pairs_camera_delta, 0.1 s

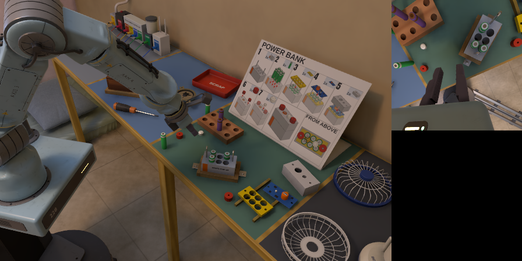R -7 2 946, 47 55 69, 41 56 -73, 27. Base. Camera 725, 0 -78 -63

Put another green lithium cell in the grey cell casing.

position x=-24 y=-6 z=+8 rotation rx=+1.0 ry=+3.4 rz=+1.4 | base forward=+0 left=+0 turn_left=+0.0
